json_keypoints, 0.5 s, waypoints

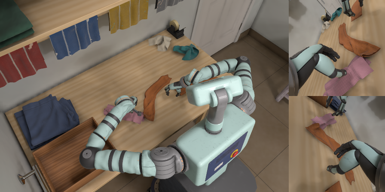R 416 -129 891, 0 0 -100, 76 65 0, 38, tips 13 14 104, 18 65 105, 3 65 105. L 472 112 902, 0 0 -100, -62 78 0, 38, tips 13 -14 105, 18 -65 105, 3 -65 105. Base. Camera -114 496 2052, 44 -35 -83, -60 -80 2
{"right": {"points": [415.5, -128.5, 1011.4, 393.8, -147.6, 891.4, 437.9, -109.9, 891.4], "thumb": [13.0, 14.3, 104.5], "index": [18.1, 65.0, 105.3], "middle": [2.9, 64.7, 105.5]}, "left": {"points": [471.9, 112.4, 1021.5, 453.6, 135.0, 901.6, 489.5, 89.6, 901.5], "thumb": [12.5, -14.3, 104.6], "index": [18.2, -64.7, 105.3], "middle": [3.1, -65.0, 105.2]}, "base": [0.0, 0.0, 0.000]}

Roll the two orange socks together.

{"right": {"points": [419.7, -322.5, 1004.7, 396.4, -339.7, 884.7, 443.1, -305.6, 884.7], "thumb": [13.2, 14.0, 104.5], "index": [18.1, 65.1, 105.3], "middle": [3.0, 64.8, 105.4]}, "left": {"points": [473.0, -42.8, 1018.9, 461.7, -16.5, 898.9, 484.2, -69.9, 899.0], "thumb": [12.7, -14.0, 104.6], "index": [18.2, -64.8, 105.3], "middle": [3.1, -65.0, 105.1]}}
